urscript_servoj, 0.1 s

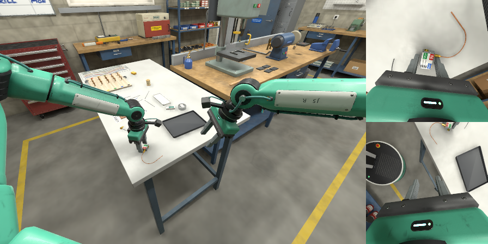R joints 109 25 -107 104 -66 54 -51, 536 35 173, -2 42 -91, 84 49 21, 45. L joints -63 134 36 104 103 -54 -41, 566 331 14, 0 -1 -100, -100 -7 0, 42. Torso joints 621. Camera 139 23 563, 75 19 -63, 25 -97 0
servoj([1.9046, 0.4288, -1.8646, 1.8132, -1.1544, 0.9461, -0.8929]) # right
rq_move(151) # right
servoj([-1.0946, 2.3371, 0.6307, 1.8127, 1.7978, -0.9397, -0.7210]) # left
rq_move(158) # left
set_torso([0.621])

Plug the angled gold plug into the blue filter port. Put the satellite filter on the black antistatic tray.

servoj([1.9009, 0.4207, -1.8634, 1.8070, -1.1534, 0.9384, -0.8775]) # right
servoj([-1.0839, 2.3328, 0.6321, 1.8144, 1.8044, -0.9494, -0.7268]) # left
